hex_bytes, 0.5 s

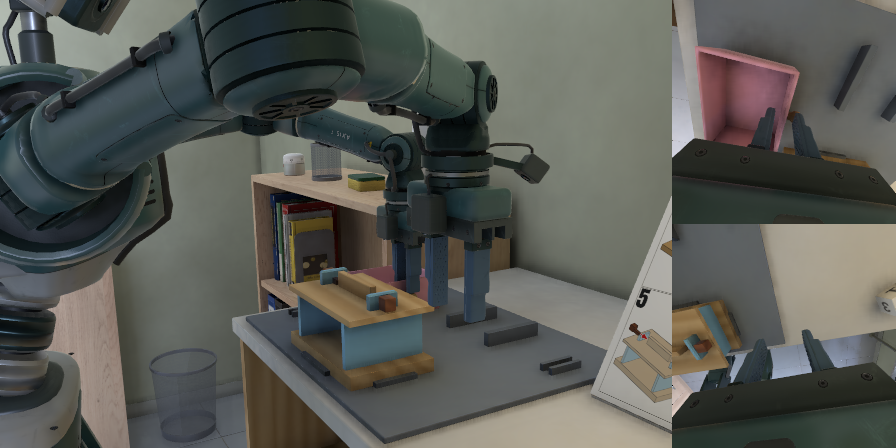R 115 203 645, -1 100 0, 47 1 -88, 50. L 104 286 1016, 0 100 0, 44 0 -90, 26. Base. Camera 347, -1 18 98, 100 4 0

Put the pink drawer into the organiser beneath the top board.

8008008008008008008C3800800800800800800FFF800800800
